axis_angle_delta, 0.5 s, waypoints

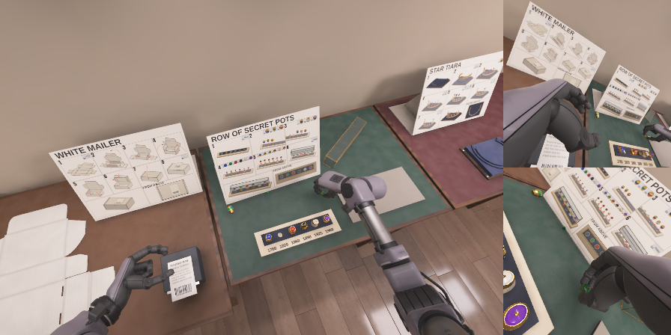R 485 -390 46, 3 -2 -100, 87 48 1, 12, tips 13 32 124, 21 58 124, 5 59 124, -12 43 55, -28 40 51. L 368 170 236, 9 -90 -43, -95 -20 23, 48, tips 15 -16 124, 23 -78 126, 5 -78 125, -11 -40 66, -27 -37 59. Base. Head -17 60. Camera 223 -20 877, 47 -15 -87, -30 -96 0

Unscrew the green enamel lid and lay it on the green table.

right position: 0.0 -0.1 -1.6; rotation: -0.96 0.30 0.00 0.5; gripper: 0.0; thumb: 0.2 1.1 -0.3; index: -0.1 -0.8 -0.2; middle: 0.0 -0.4 -0.2; ring: 0.0 0.0 0.0; little: 0.0 -0.1 0.1
left position: 0.0 0.0 0.1; rotation: -0.64 -0.02 -0.76 0.3; gripper: 4.8; thumb: 0.0 0.0 0.0; index: 0.0 0.0 0.0; middle: 0.0 0.0 0.0; ring: 0.0 0.0 0.0; little: 0.0 0.0 0.0
base: 0.0 0.0 0.0
